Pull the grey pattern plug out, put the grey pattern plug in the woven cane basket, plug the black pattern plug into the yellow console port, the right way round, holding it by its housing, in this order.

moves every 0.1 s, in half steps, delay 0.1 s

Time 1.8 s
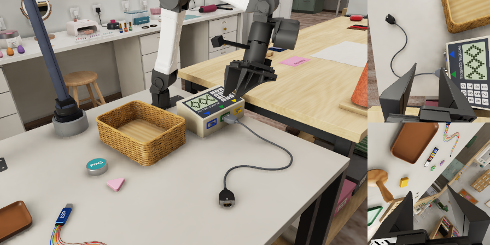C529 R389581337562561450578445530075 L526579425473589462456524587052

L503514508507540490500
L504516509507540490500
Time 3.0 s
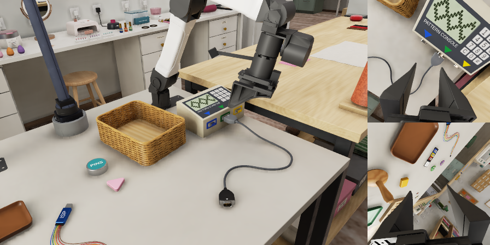C529 R389581337562561450578445530075 L528588431475597498539512591052

L504516509507542490500
L504516509508542491500
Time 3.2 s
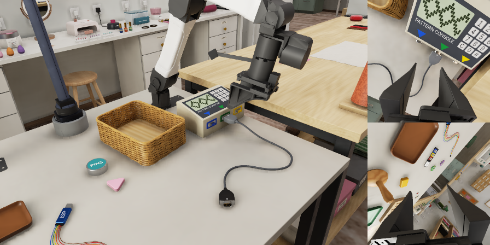C529 R389581337562561450578445530075 L529588431478598501548510587052

L504518512507542492500
L506516511506542491500
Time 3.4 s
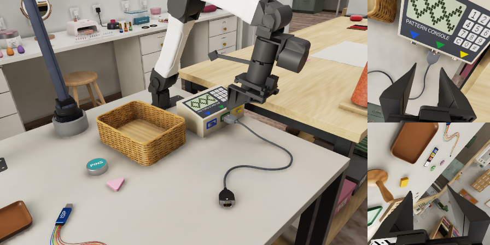C529 R389581337562561450578445530075 L529590432483598508562505578052

L503514508505532494500
L502506503504518495500
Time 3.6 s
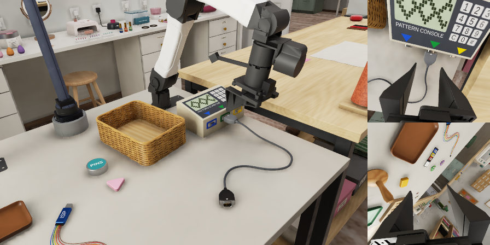C529 R389581337562561450578445530075 L530592433486598512572502569052

hold
hold
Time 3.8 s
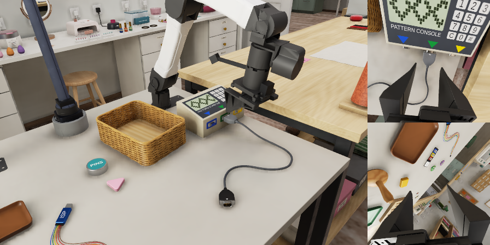C529 R389581337562561450578445530075 L530592433488598513575500566052

L498502501500500500500
L492516506500498500500
L484534509503496500500
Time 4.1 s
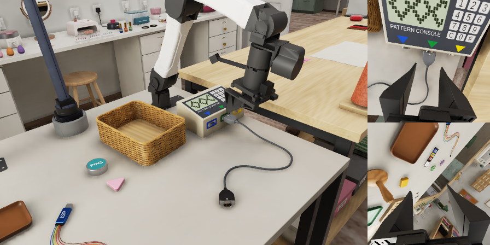C529 R389581337562561450578445530075 L530592434488598513575500566052

L483544513504494502500
L487542513503494500500
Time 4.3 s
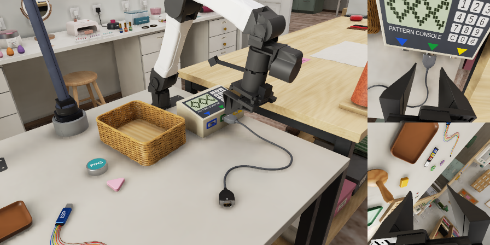C529 R389581337562561450578445530075 L529595434487598514574500567052

L490538507
L493534508500498500500
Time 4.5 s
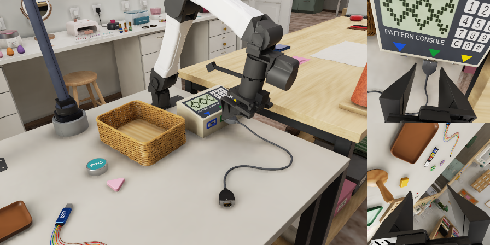C529 R389581337562561450578445530075 L527600436486598515573500568052

L496520505
hold
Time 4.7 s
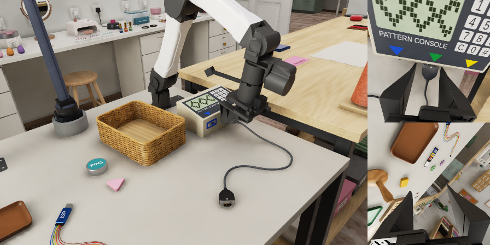C529 R389581337562561451578445530075 L527603436486598514573500569052

hold
L500502500500498500460
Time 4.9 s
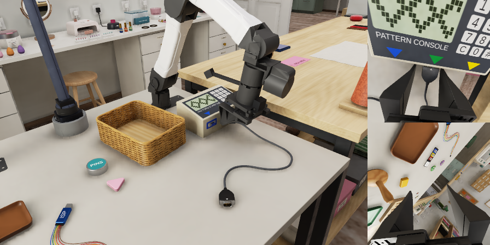C529 R389581337562561450578445530075 L527604437486598514573500569052

L500502500500498500460
L500502503500498500460
